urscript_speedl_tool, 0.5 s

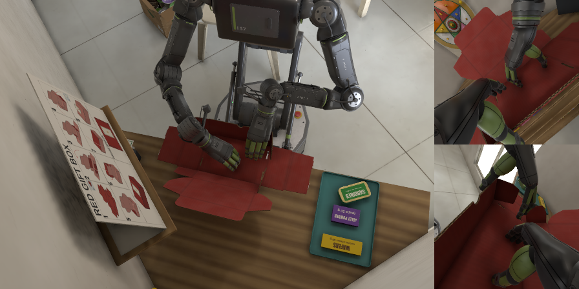R -110 1459 597, 0 100 -2, 93 -1 -37, 80, tips 15 -2 124, 21 94 125, 4 92 125, -13 95 121, -28 96 107. L 4 1418 632, -3 100 -9, 40 9 91, 96, tips 15 14 122, 21 -106 124, 4 -107 125, -13 -106 122, -28 -103 103. Base. Camera 2315, -9 91 40, 100 9 0

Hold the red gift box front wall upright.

speedl(in_tool([-0.001, 0.000, 0.001, 0.00, 0.00, 0.00]), a=5) # right
rq_move(42) # right
set_thumb([0.000, 0.000, 0.000]) # right
set_index([0.000, 0.000, 0.000]) # right
set_middle([-0.001, 0.005, 0.001]) # right
set_ring([0.000, 0.000, 0.000]) # right
set_little([0.000, 0.000, 0.000]) # right
speedl(in_tool([-0.002, -0.007, 0.058, -0.15, 0.00, 0.00]), a=5) # left
rq_move(0) # left
set_thumb([-0.002, -0.002, 0.000]) # left
set_index([0.000, 0.000, 0.000]) # left
set_middle([0.000, 0.000, 0.000]) # left
set_ring([0.000, 0.000, 0.000]) # left
set_little([0.000, 0.000, 0.000]) # left
set_base([0.000, 0.000, 0.000])
